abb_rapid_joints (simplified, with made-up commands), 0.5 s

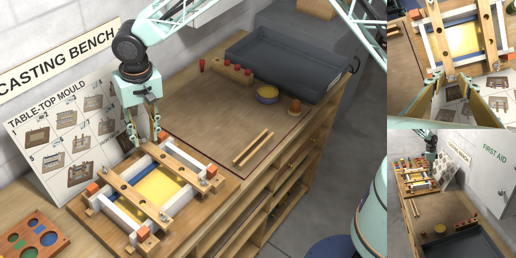R joints -32 40 90 0 50 56, 752 441 148, 0 0 -100, 41 91 0, 48. Torso joints 131. Camera 85 977 996, 47 -54 -70, -76 -65 0
MoveAbsJ [-31.5,40.4,89.6,-0.2,49.8,55.6], v10, fine, tool0;
g_MoveTo 47.5;
Set_torso [131.4];

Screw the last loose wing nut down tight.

MoveAbsJ [-29.6,40.9,88.5,0.2,50.5,48.6], v60, fine, tool0;
g_MoveTo 47.6;
